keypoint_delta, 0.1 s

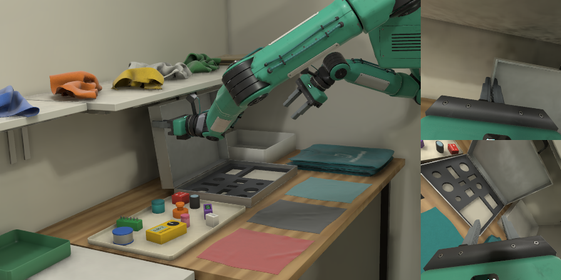R 257 336 1959, -66 70 27, -34 -61 71, 49. L -183 344 1842, -88 2 47, 47 0 88, 4. Base. Camera 585, -1 21 98, 100 4 0

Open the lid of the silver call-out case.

R500500500 L502499501501501503497501495 B500500500
